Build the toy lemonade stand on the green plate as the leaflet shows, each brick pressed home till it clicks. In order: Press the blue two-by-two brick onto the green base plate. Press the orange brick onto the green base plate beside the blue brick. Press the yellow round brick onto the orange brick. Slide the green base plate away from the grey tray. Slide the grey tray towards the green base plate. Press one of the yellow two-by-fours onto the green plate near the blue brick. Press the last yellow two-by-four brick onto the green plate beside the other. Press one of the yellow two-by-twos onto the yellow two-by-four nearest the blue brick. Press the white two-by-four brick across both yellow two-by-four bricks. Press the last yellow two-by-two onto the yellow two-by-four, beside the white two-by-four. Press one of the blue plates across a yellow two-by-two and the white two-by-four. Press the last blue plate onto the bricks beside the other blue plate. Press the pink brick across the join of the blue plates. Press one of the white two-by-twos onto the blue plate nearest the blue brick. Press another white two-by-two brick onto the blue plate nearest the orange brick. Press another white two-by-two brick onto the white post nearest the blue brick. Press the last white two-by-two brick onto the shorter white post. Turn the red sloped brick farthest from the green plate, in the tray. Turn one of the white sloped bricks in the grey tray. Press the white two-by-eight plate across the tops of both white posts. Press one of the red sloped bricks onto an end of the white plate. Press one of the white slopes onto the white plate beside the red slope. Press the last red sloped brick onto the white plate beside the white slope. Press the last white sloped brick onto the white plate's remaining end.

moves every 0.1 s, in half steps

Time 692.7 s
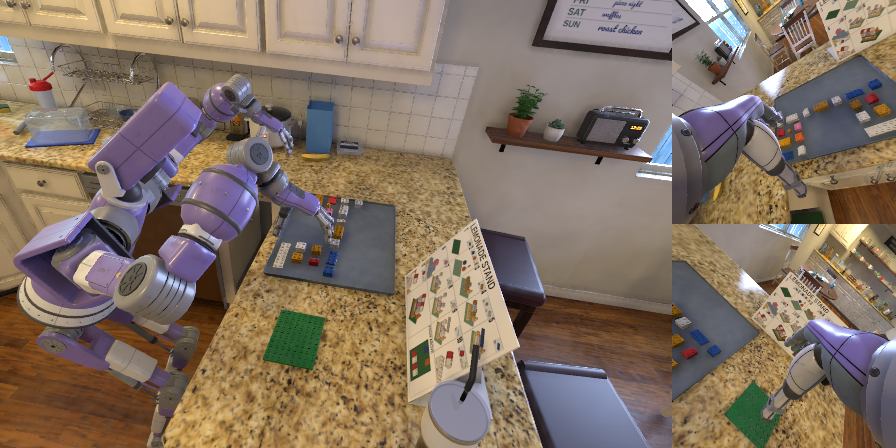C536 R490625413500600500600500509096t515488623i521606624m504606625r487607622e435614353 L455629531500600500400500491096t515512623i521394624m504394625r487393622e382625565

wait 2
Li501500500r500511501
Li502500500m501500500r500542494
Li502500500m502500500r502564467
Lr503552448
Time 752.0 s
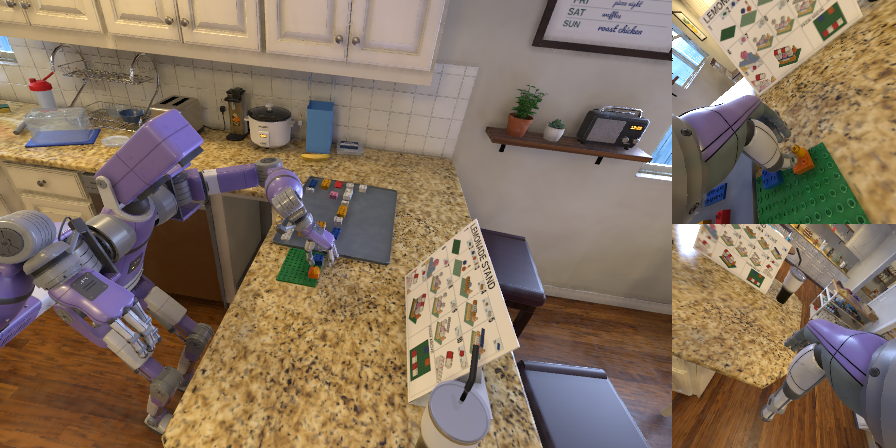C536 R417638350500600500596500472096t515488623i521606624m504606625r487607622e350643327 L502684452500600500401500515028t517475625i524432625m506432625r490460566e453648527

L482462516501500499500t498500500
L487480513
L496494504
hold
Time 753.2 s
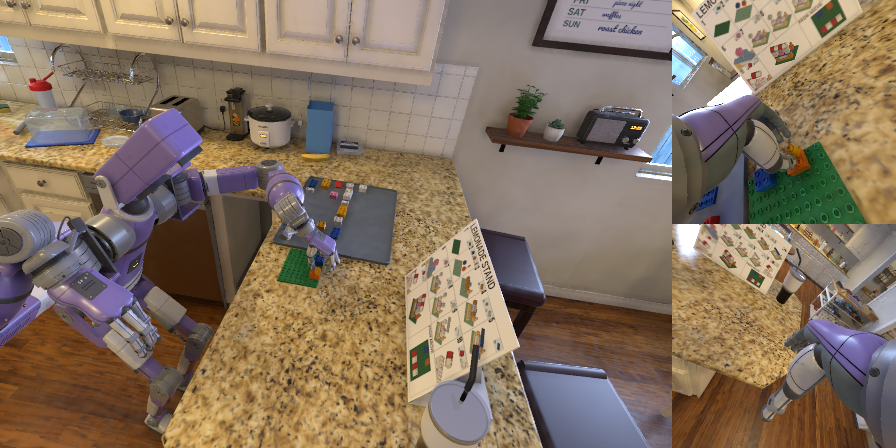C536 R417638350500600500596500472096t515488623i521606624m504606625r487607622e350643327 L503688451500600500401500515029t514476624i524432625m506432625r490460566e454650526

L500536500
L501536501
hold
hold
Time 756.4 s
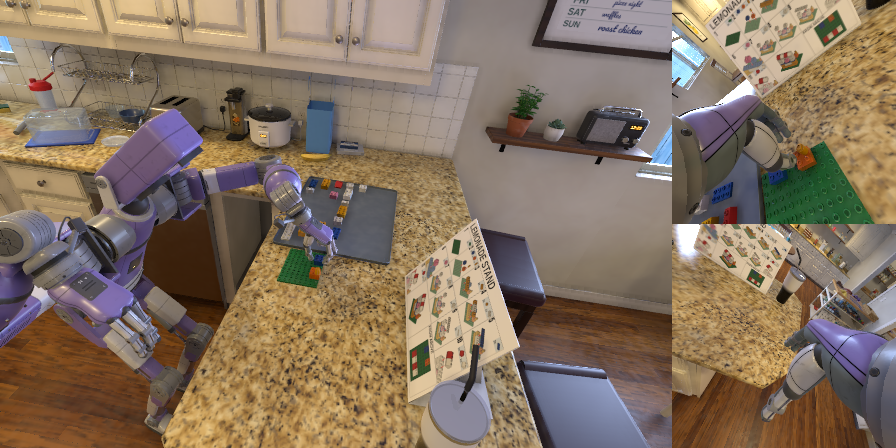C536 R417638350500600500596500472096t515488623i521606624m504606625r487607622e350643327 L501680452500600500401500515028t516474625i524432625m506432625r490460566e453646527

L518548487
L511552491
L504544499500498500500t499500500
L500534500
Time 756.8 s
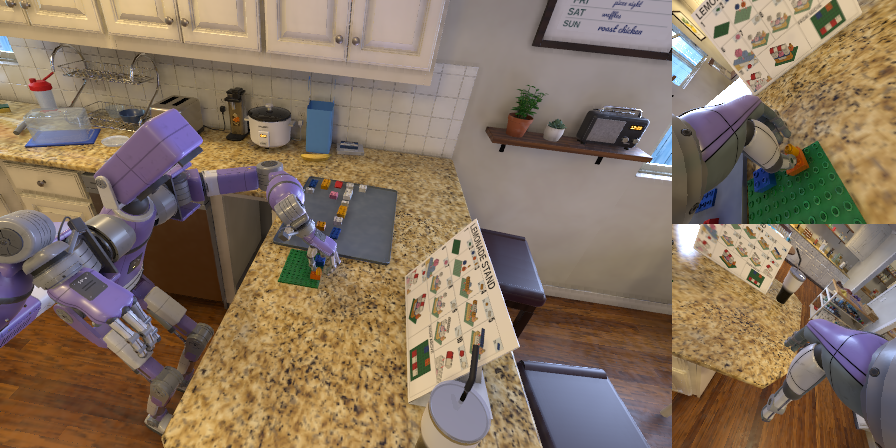C536 R417638350500600500596500472096t515488623i521606624m504606625r487607622e350643327 L504688450500600500401500515028t515475624i524432625m506432625r490460566e454650525

L501536501501500501500
hold
L503536503
Lt501501500
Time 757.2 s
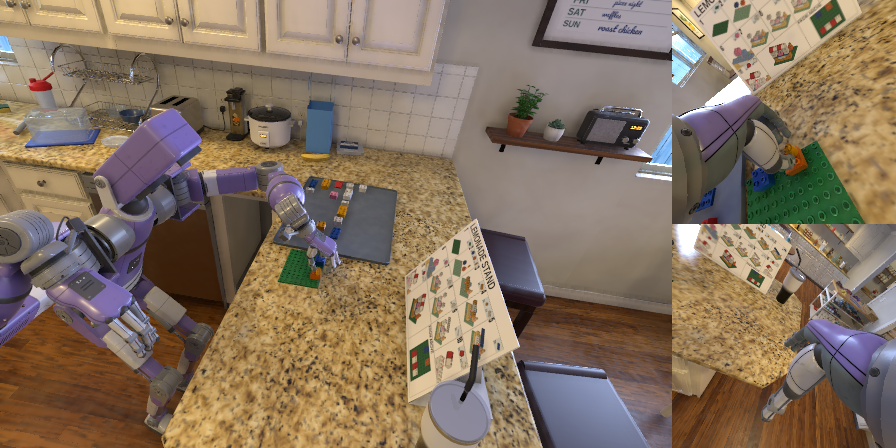C536 R416638350500600500596500472096t515488623i521606624m504606625r487607622e350643327 L504688450499600499401499515028t514474624i524432625m506432625r490460566e454651525

L500532503t502500501
L500520503t502501501
L500502503e500494500
L499478504503500497500e499482501
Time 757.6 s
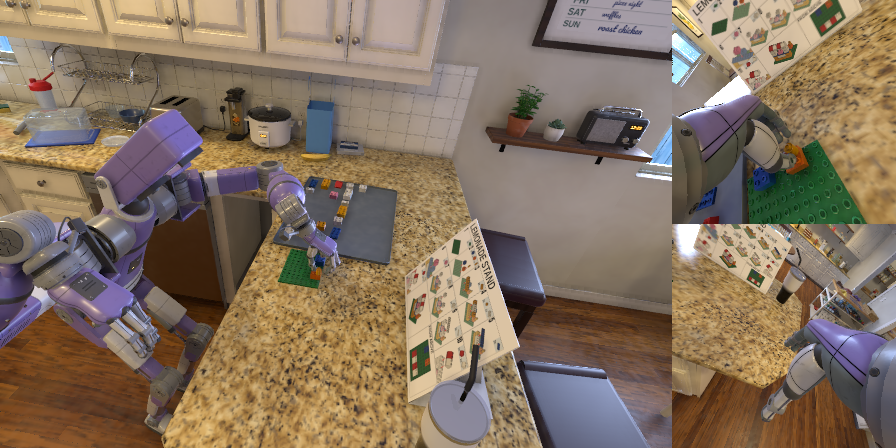C536 R417638350500600500596500472096t515488623i521606624m504606625r487607622e350643327 L504688450498600500401498514028t516475624i524432625m506432625r490460566e454650525

L494456506e497476503
L486450511501500496500e493474513
L480464517t499499500e492482517
L487482513
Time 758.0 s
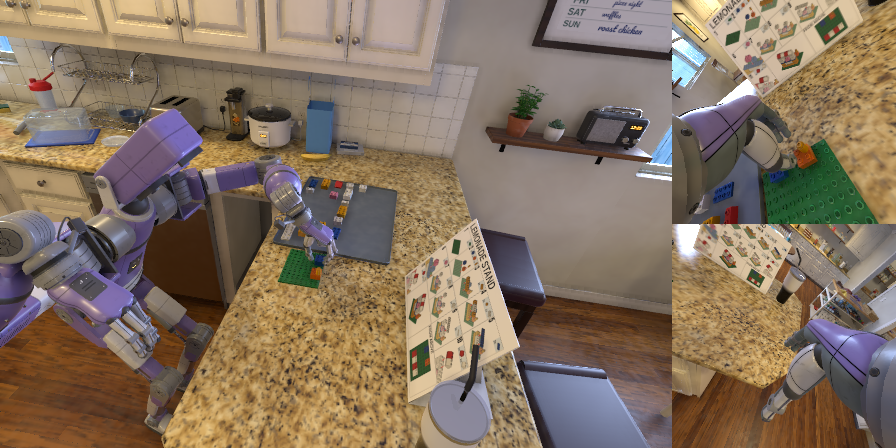C536 R417638350500600500596500472096t515488623i521606624m504606625r487607622e350643327 L501679453501600501401500514028t515475625i524432625m506432625r490460566e453645527

L497494503
hold
hold
L514502491
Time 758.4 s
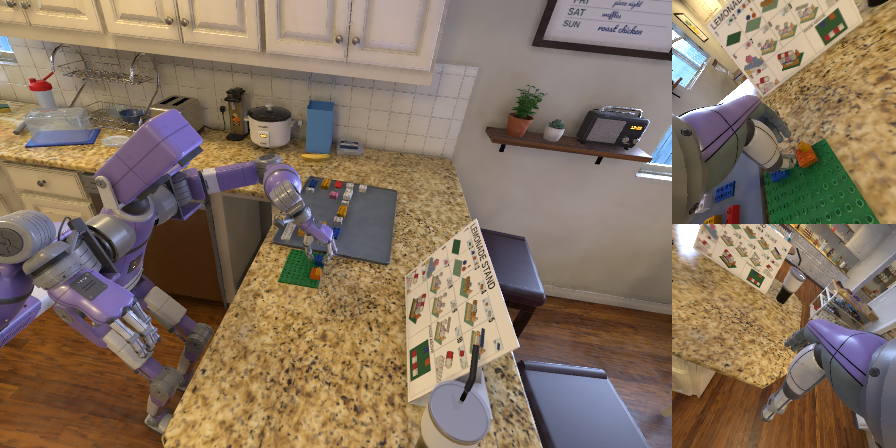C536 R417638350500600500596500472096t515488623i521606624m504606625r487607622e350643327 L501679453500600501401500515028t515474625i524432625m506432625r490460566e453645527

L527506481497502500500
L531512477
L530514479
L518514487
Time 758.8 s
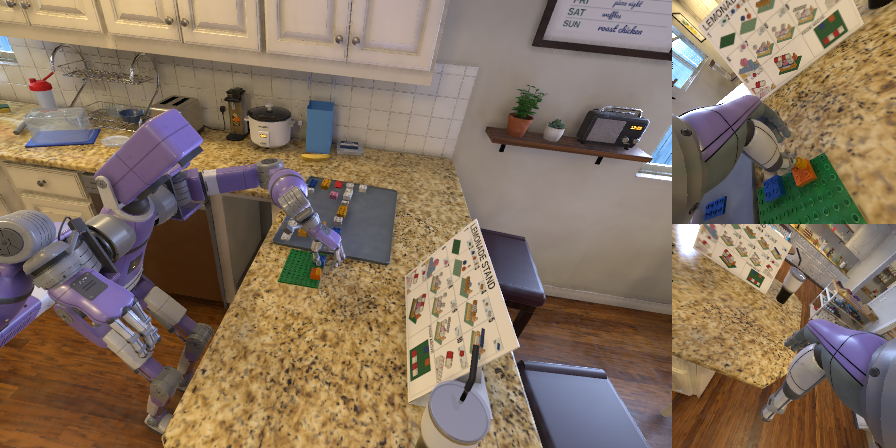C536 R417638350500600500596500472096t515488623i521606624m504606625r487607622e350643327 L507681448500600500401500515028t515474625i524432625m506432625r490460566e455646522

L504512496
L500510500
L500510500
L500512500
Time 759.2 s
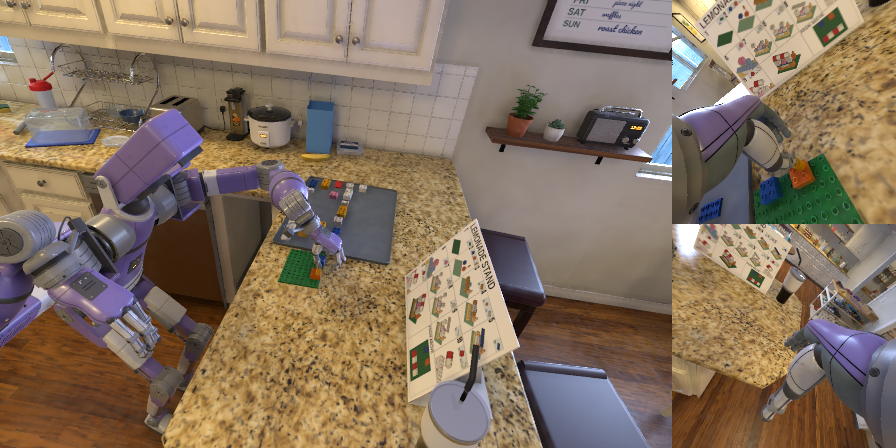C536 R417638350500600500596500472096t515488623i521606624m504606625r487607622e350643327 L507683448500600500401500515028t515474625i524432625m506432625r490460566e455647522

L500514500
L501520501
L501524501
L501526501
Lt501501500
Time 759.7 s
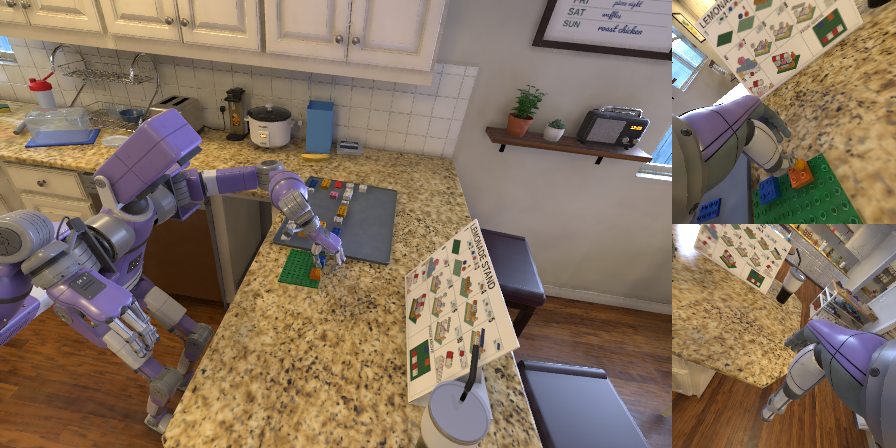C536 R416638350500600500596500472096t515488623i521606624m504606625r487607622e350643327 L507683448500600499401500515027t514474624i524432625m506432625r490460566e455648522

hold
hold
L501516501t501505501i500496500m500496500
L501506501t501508501i500494500m500494500
L500492506t501510501
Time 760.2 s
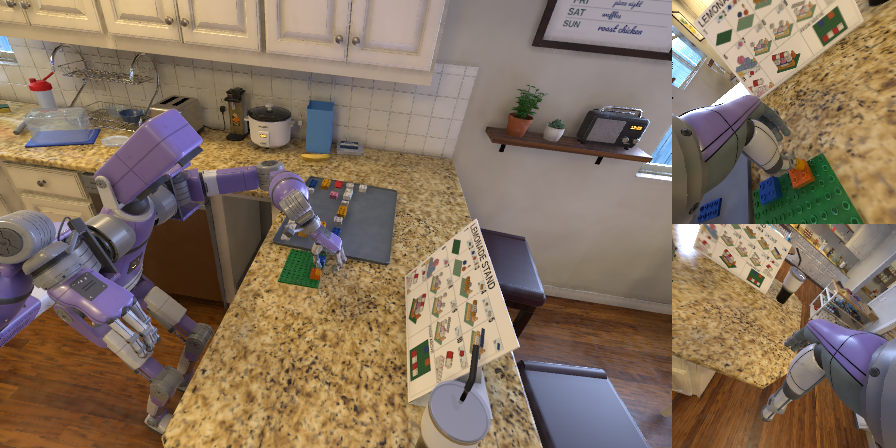C536 R417638350500600500596500472096t515488623i521606624m504606625r487607622e350643327 L508683448499600500401500515035t515477624i524427625m507427625r490460566e455648522

L496480516t500510501
L490478541t500503500
L483490565t499498500e475492560
L481506576
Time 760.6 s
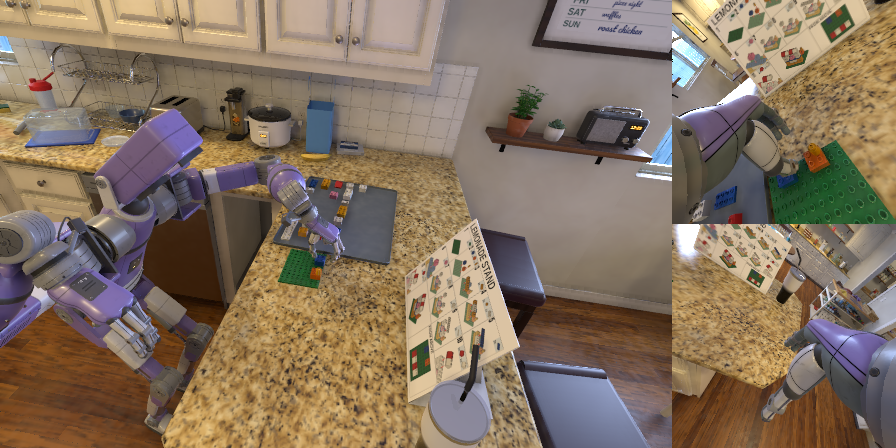C536 R417638350500600500596500473096t515488623i521606624m504606625r487607622e350643327 L505680459501600500401501515042t515482625i524426625m507426625r490460566e452647529

L483520574501498501500
L489540545t500499500
L496552518
L499546504
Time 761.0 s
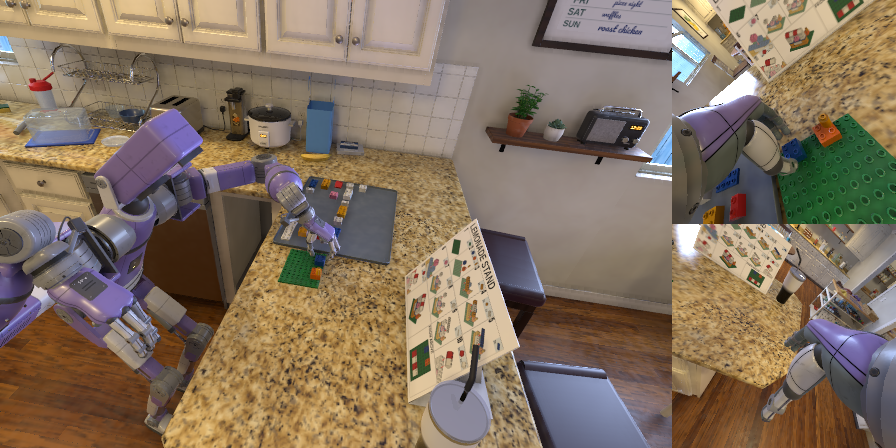C536 R417638350500600500596500472096t515488623i521606624m504606625r487607622e350643327 L503689467500600501401500515040t515481625i524426625m507426625r490460566e447651539

L500532500
L500516500
L500506500
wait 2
Lt500497500i500503500m500502500
